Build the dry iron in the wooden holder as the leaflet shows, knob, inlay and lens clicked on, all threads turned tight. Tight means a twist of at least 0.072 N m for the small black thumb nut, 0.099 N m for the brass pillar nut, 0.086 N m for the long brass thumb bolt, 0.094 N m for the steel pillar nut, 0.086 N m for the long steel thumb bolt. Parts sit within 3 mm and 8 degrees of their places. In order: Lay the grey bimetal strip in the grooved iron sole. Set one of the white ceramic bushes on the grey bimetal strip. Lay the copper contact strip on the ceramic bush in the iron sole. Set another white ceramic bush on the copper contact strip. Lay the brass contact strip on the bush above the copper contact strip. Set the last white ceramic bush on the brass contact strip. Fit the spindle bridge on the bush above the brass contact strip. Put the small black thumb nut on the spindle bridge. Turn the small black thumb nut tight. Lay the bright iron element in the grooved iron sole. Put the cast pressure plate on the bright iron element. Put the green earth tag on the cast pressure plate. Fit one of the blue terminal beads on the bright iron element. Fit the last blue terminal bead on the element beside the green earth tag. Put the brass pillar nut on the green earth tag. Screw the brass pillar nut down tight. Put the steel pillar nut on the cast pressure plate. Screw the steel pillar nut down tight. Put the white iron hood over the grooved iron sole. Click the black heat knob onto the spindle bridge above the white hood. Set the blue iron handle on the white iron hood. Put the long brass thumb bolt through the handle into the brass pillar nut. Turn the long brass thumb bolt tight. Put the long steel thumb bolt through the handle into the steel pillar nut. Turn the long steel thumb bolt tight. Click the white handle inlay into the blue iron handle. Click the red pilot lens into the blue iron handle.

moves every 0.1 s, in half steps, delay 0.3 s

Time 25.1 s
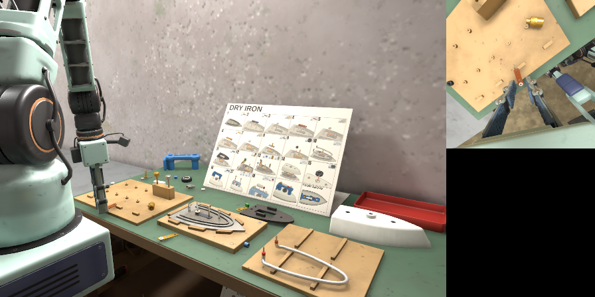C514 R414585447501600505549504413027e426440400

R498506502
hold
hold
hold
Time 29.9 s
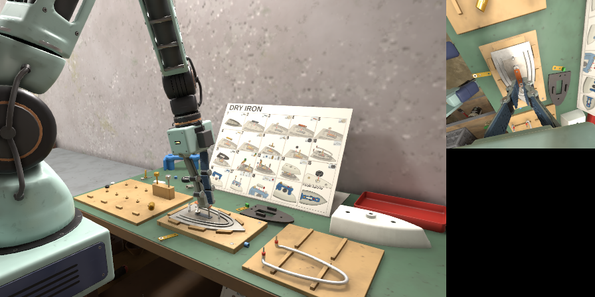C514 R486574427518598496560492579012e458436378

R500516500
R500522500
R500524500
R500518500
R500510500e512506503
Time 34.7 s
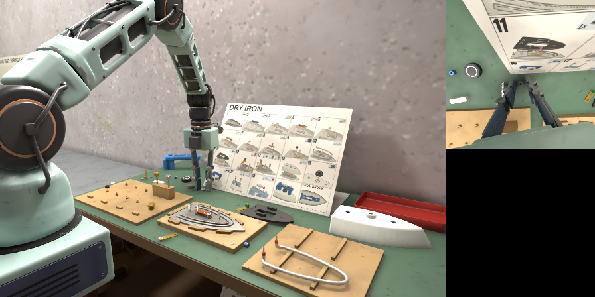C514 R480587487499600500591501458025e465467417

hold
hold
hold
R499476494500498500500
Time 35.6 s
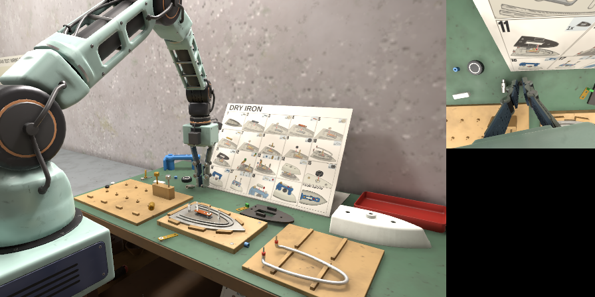C514 R480583486499600500591501459012e464463414

R499472383498466502500e504442414
R501472383498466502500
R499472387498466502500
R500476393498468500500
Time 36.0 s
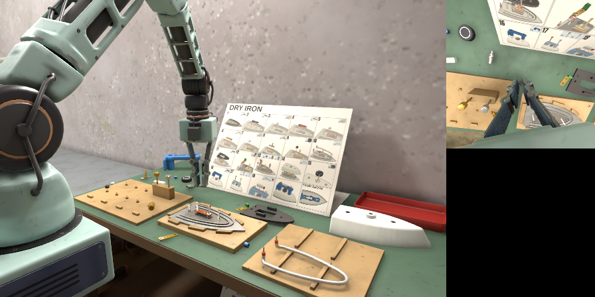C514 R480576465500600501598500480012e465449399

R502488416498476500500
R501502442496484502500
R499514472496490502500
R499518492
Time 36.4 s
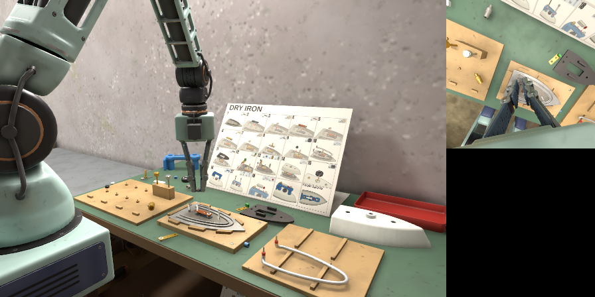C514 R480570440500600501600500505012e461438380

R500512500500500500500
hold
hold
hold
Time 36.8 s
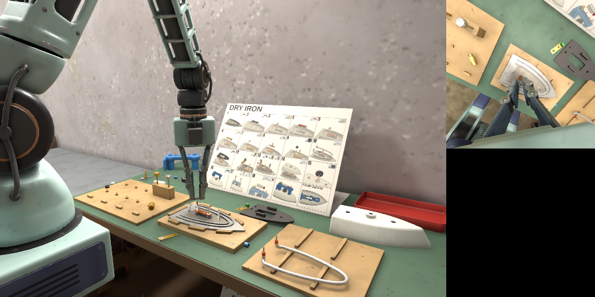C514 R480572432500600500599501514012e461437377

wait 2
R500502500
R500504500
R500506500
R500506500
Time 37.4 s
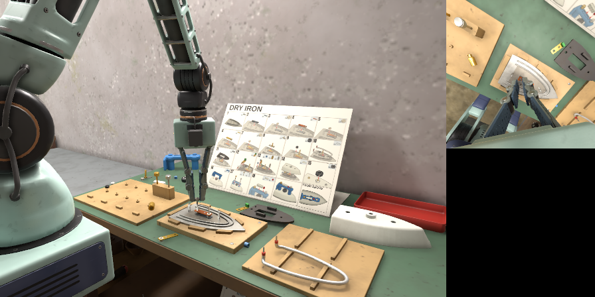C514 R480572432500600500599500514012e461437377

R500506500
R500504500
hold
hold
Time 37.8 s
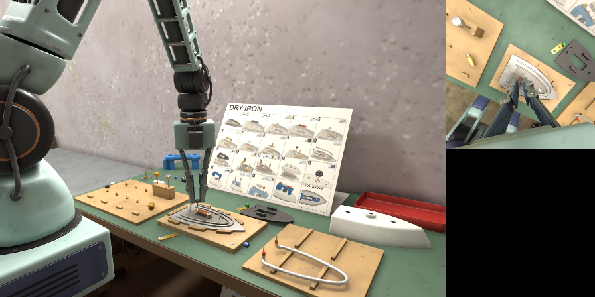C514 R480573432500600500599500514012e462437378

R500508500
R500516500
R500520500
R500520500
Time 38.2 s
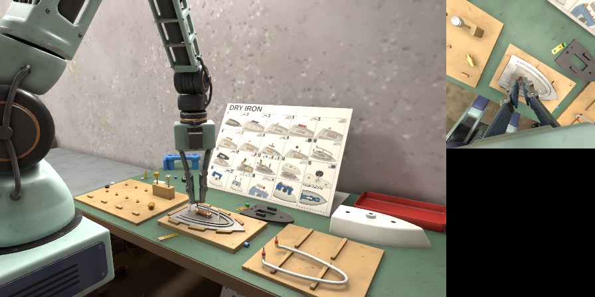C514 R480574432500600500599500514012e462437378

R500516500
R500510500
R500504500
hold
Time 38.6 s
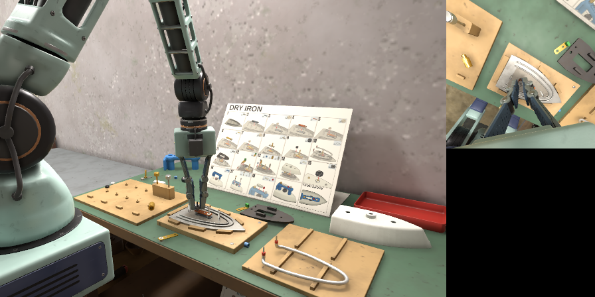C514 R480578432500600500599500514012e464439380

hold
R500500500500500500510
R500500500500500500508
hold
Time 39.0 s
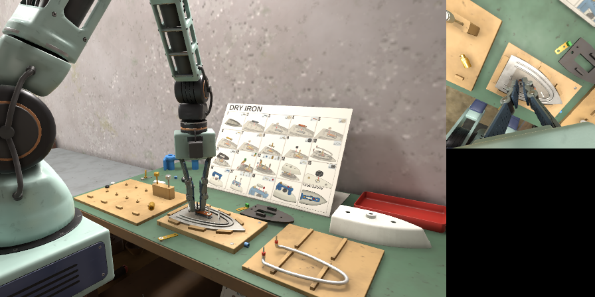C514 R480579432500600500599500514012e464440381

hold
hold
R500484500
R500460500
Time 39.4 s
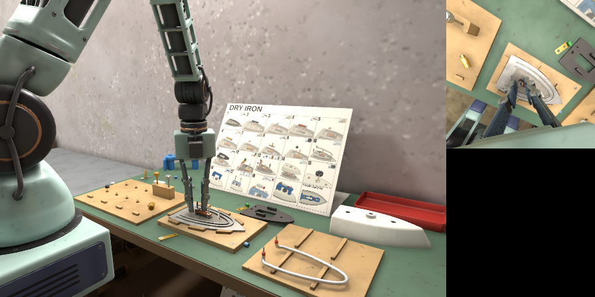C514 R480579432500600500599500514020e464440381

R495444493498508502500
R486442482496522504507
R472458465493542505500
R456482447489562509500
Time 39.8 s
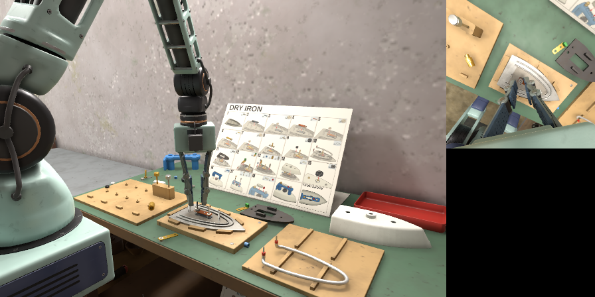C514 R480573432500600500599500513020e462438378

R449500438485576510500
R447508436481582508500
R453526440481574506500
R458550447481562506500
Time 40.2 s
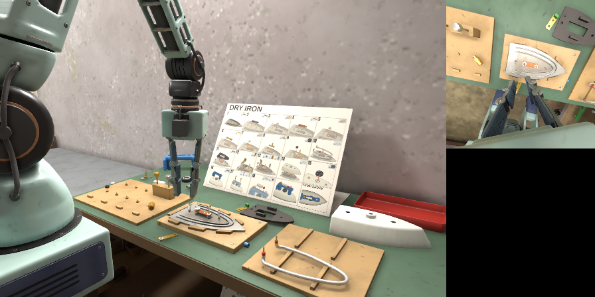C514 R474566425495600496598504483027e453432372

R472562465485542504500
R484558482492522501500
R493538493498508500500
R498516498
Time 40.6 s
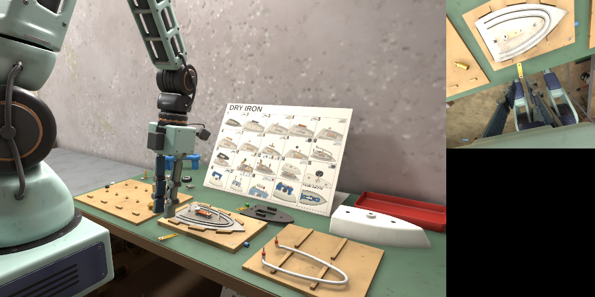C514 R463574411485598487571501430027e452432373

hold
hold
hold
hold
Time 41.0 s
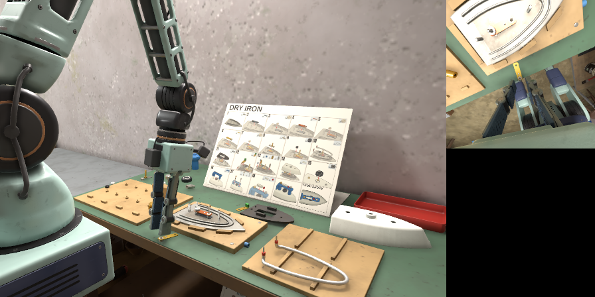C514 R461581409484598486567500425027e457436379

hold
R500520502
R502538502
R502532500
R500516500
hold
R498504498500500500490
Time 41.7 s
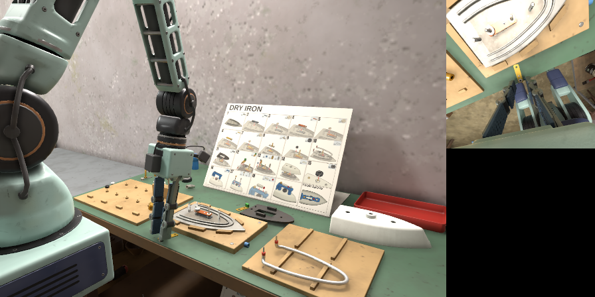C514 R461585409484598486567500425027e460438382

R498504498500500500490
R498504500500500500490
R500504500500500500492
hold
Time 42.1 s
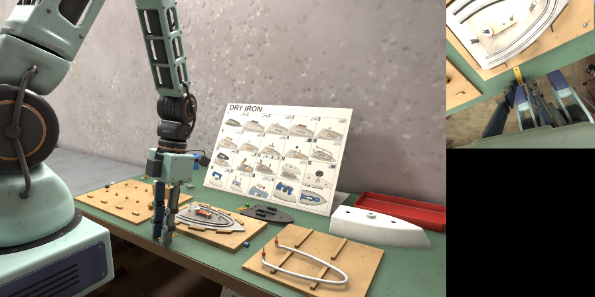C514 R462586410484598486567500425025e461439383

R500502500
hold
hold
R500478500
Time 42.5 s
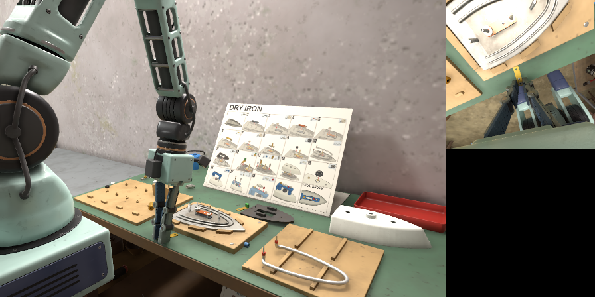C514 R461586409484598486567500426013e461439383

R502452500500498500500
R508442503502486500500
R515448510506472501500
R526464519510450501500
R535482524512430499500e510500483
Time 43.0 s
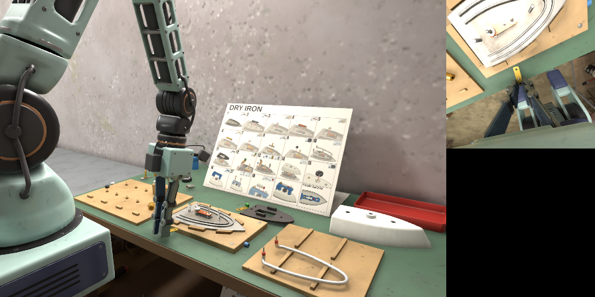C514 R462582409485598486567500426012e457436380

R541490527512422499500
R543490527512420497500
R541490527513418495500
R539492527509418495500
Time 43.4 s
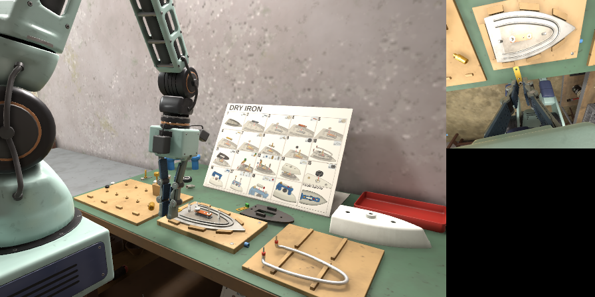C514 R467573413489599488589504455012e455433374

R541490527507418493500
R543490527507418493500
R541490527505420493500
R537492524503426492500
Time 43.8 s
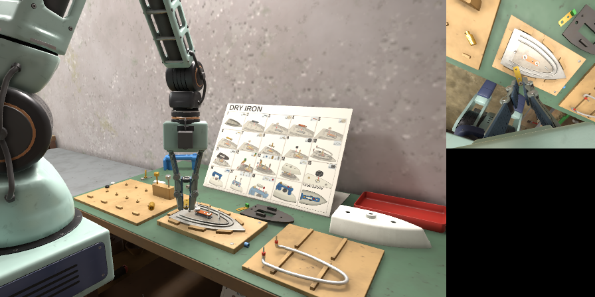C514 R476571419497600493599504516012e458434372

R526504519501444494500
R517516512501464494500
R509520505500484496500
R502516502
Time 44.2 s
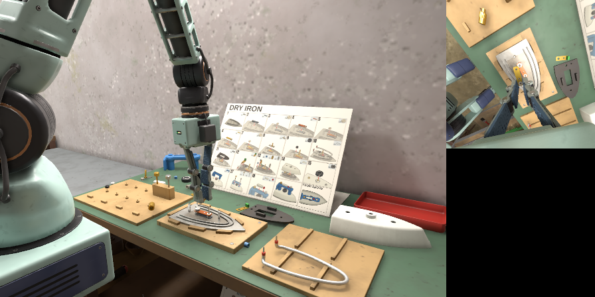C514 R485569425506600497572498569012e461435371

hold
R500502498500500500500
R500500498
hold
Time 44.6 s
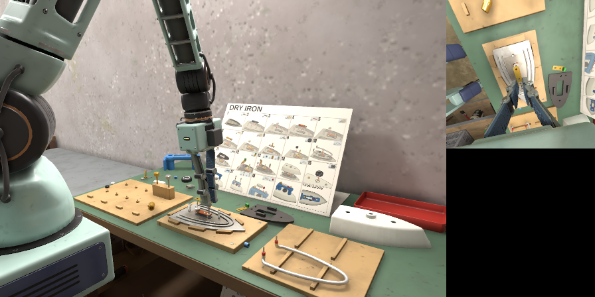C514 R487573427509600498560496580012e464437373

hold
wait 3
R500500500498500504500
R500502500495502506500
R500504502495502506500
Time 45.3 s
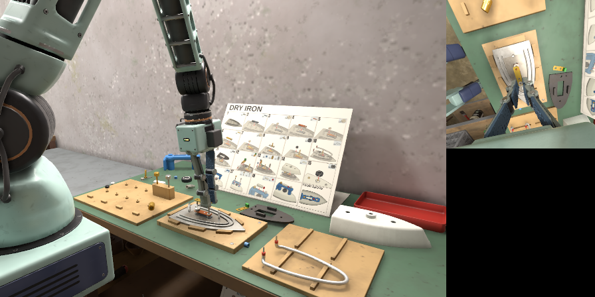C514 R487573426509600499559496580012e464437373

hold
R500504500
R500508500
R500508500
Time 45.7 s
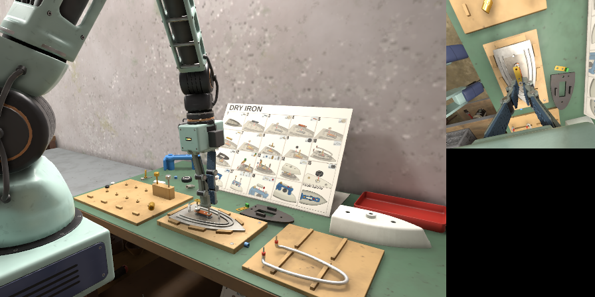C514 R487573427505600496560500580012e466438373

R500506500500502500500
hold
hold
hold
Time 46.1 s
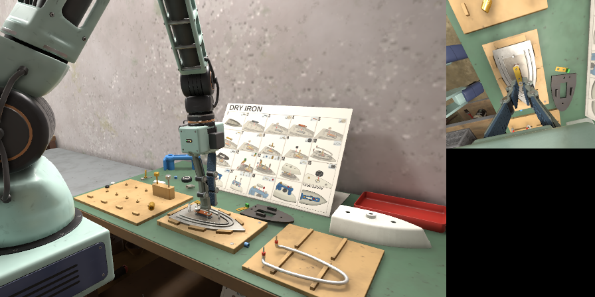C514 R487575427505600496560500580012e467439374

R500510500
R500520500
R500518500
R500512500
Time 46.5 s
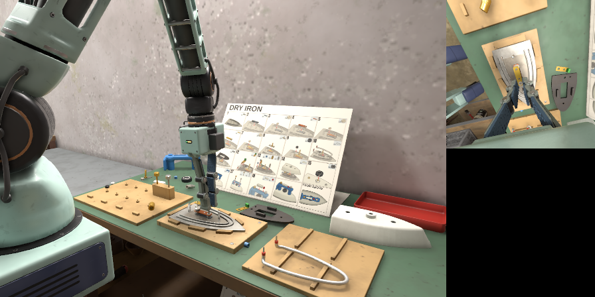C514 R487575427505600496561500579012e468439374

R500506500
hold
hold
R500502500500500500510
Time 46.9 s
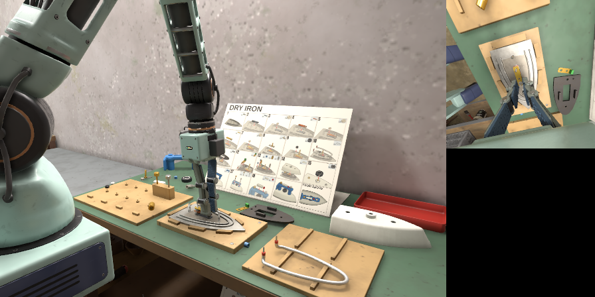C514 R487579427505600496561500579012e469441376

R500502500500500500508
hold
hold
R500490500
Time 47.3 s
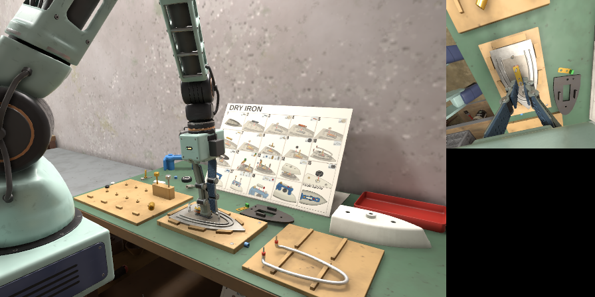C514 R487579427505600496561500579019e469441376

R500470500
R498446504
R491428509
R475432523
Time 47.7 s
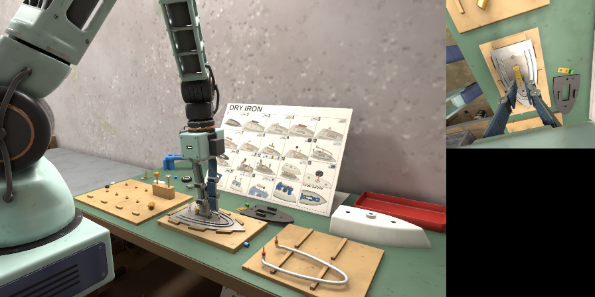C514 R487578427505600496561500579021e469440376

R453450543500500502500
R435474561500500502506
R423492572500502502500e502510536
R417500577
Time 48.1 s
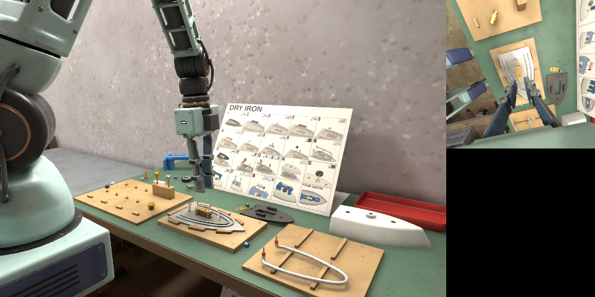C514 R483563430505600496561500579021e461435371

R416500579502500502500
R417500577504500502500
R419500575
R419500577502502502500
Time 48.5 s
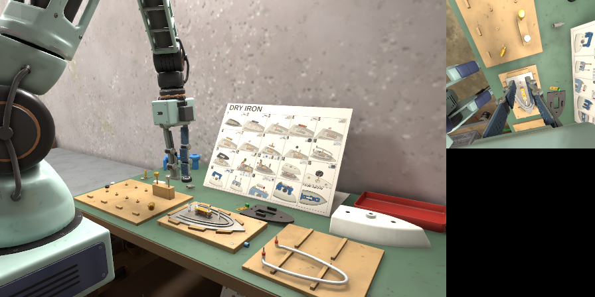C514 R466561446504600496561501579027e460437378

R416500579502502502500
R417502577504500502500
R417500577504500502500
R417500577
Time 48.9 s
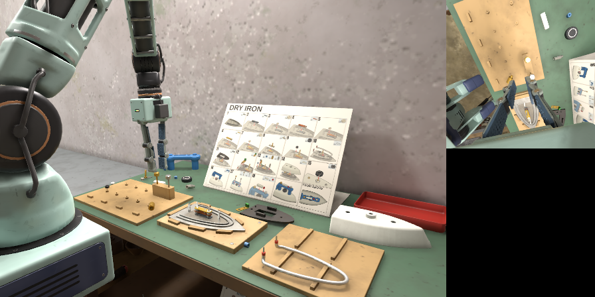C514 R448561463503600496562501578027e458441391

R417500577504502502500
R417502577
R419504577504500502500
R419518575
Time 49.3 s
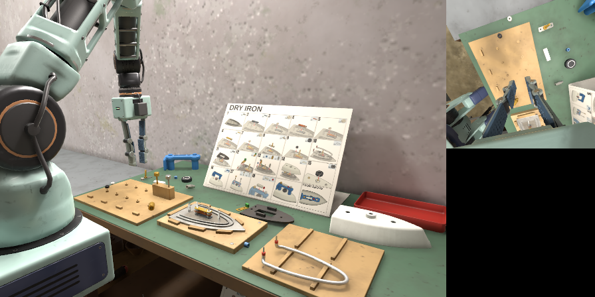C514 R429561480502600497562501578027e453449406

R419540575502502502500e456572567
R426558568e459578562
R443570554504500502500
R464564534
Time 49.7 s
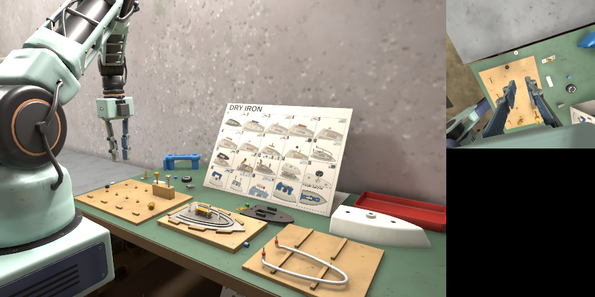C514 R414562495501600498563501578027e443460420

R484554516504500500500
R498534504
R500514500
hold
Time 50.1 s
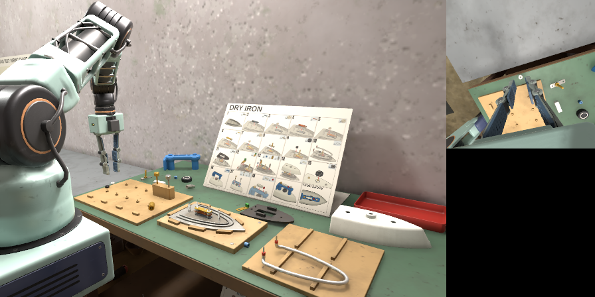C514 R400578507500600499563501577027e435476432

hold
hold
hold
hold
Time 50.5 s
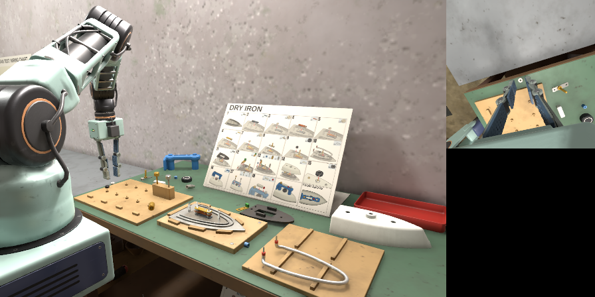C514 R400581507500600500563500577027e434478433

hold
R500520498
R500538498
R500534500
R500514500
R500502500
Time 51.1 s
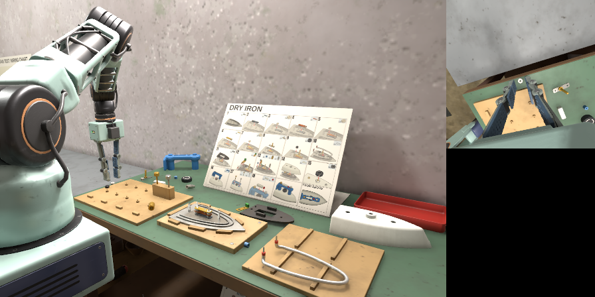C514 R400583507500600500563500577027e434479433

hold
R500500500500502500473
hold
R500500500500500500500
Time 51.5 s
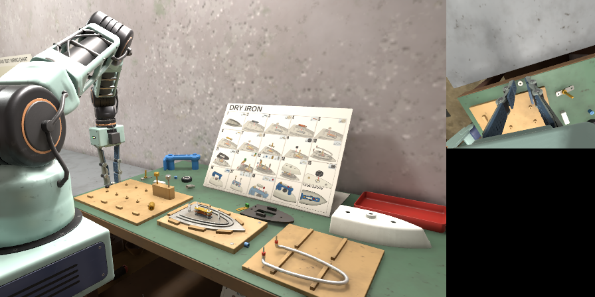C514 R400586507500600500563500577027e434481434

hold
hold
hold
hold
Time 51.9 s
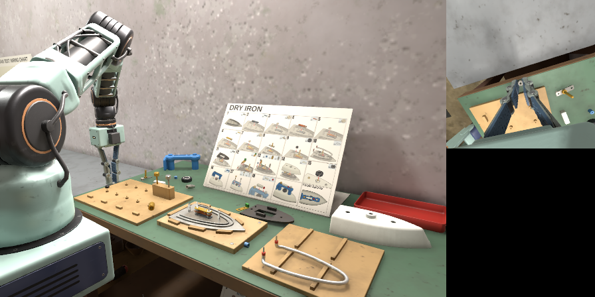C514 R400586507500600500564500577012e434481434

hold
R500484500
R500466500
R502442498
R507424493
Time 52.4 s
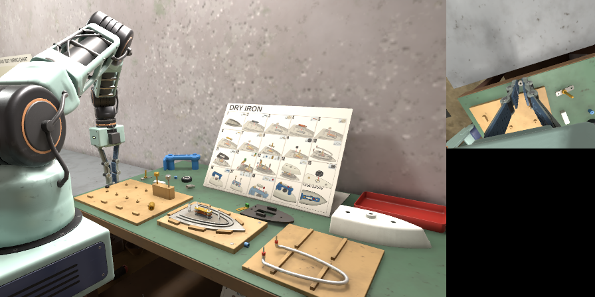C514 R400586507500600500564500577012e434481434

R523420476
R543432459
R563456443
R574480430498498500500e559444444
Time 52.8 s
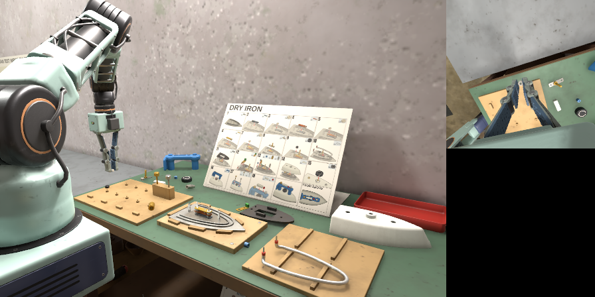C514 R401572505500600500564500577012e435474431

R581494425
R583498423
R581500423498498502500
R581500423
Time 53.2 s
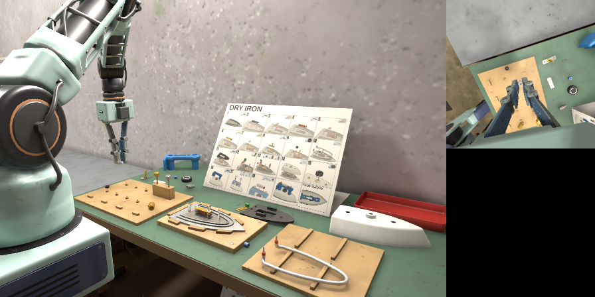C514 R416564492500600501563499578012e445460420

R581500423
R581500423
R581500425498498498500
R581500425
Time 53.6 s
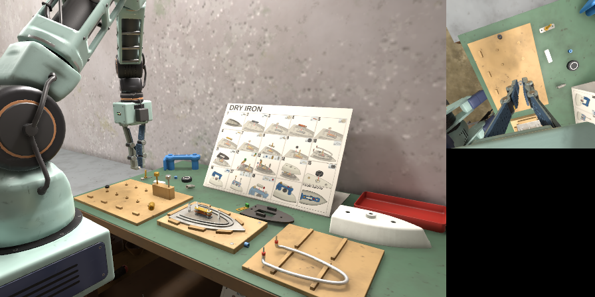C514 R434564475499600501562500578012e455449405

R581500425
R581500423498498500500
R582500421
R581500425
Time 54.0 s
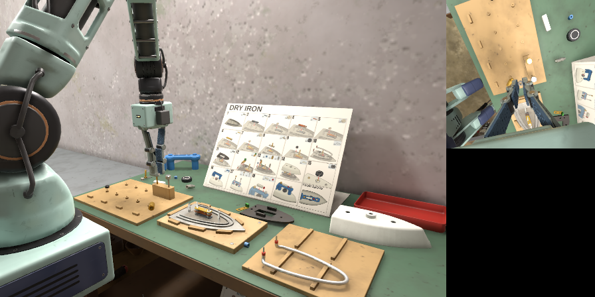C514 R452564458500600501562499579012e460442390

R577500428e514488449
R570504436e513494457
R552526452498498500500
R529544471
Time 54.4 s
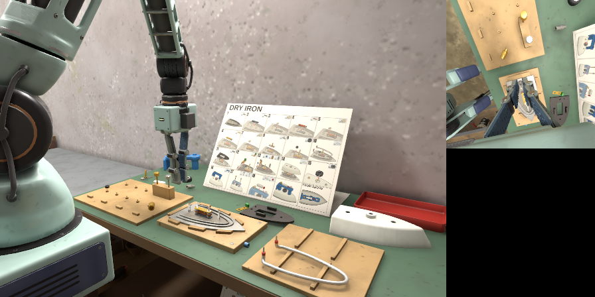C514 R470564442500600501561500579012e462437377

R514538487
R504518496
hold
hold
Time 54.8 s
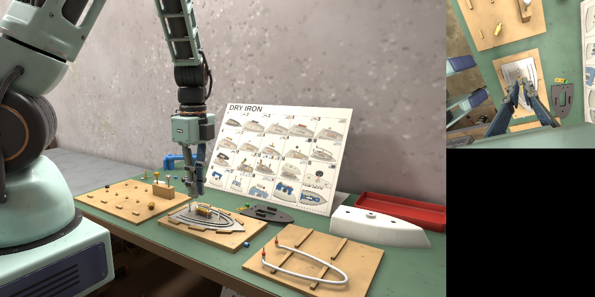C514 R480571432499600500560501580012e467438372

R500500500
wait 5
R500502500
R498504502
R498506502
R500506500
